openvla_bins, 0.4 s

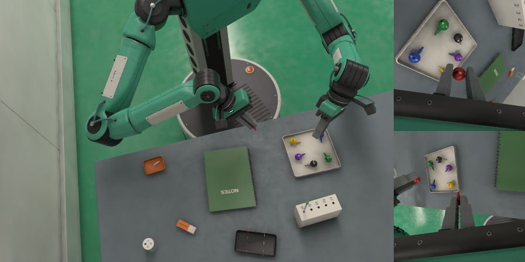R 166 -22 1165, 66 49 58, -75 48 45, 5. L 376 5 1182, -25 77 59, -64 32 -70, 22. Camera 1216, -15 -44 -89

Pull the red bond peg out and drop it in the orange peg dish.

58 150 138 108 100 124 0 127 133 137 113 172 133 0
